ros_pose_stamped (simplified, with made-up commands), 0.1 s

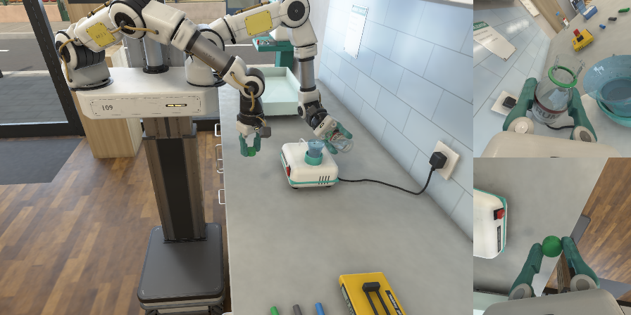R 263 300 1055, 0 0 -100, 54 -84 0, 28. L 248 569 1053, 97 22 -14, 0 -54 -84, 46. Camera 950 210 1496, -82 6 -56, 8 100 -1
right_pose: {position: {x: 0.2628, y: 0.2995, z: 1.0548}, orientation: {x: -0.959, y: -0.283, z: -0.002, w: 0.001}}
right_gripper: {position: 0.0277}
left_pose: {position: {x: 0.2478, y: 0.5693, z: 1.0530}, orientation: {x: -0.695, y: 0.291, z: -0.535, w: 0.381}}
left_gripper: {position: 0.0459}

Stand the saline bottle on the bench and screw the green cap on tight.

right_pose: {position: {x: 0.2629, y: 0.2994, z: 1.0548}, orientation: {x: -0.959, y: -0.283, z: -0.002, w: 0.001}}
right_gripper: {position: 0.0179}
left_pose: {position: {x: 0.2480, y: 0.5730, z: 1.0543}, orientation: {x: -0.726, y: 0.245, z: -0.557, w: 0.321}}
left_gripper: {position: 0.0370}
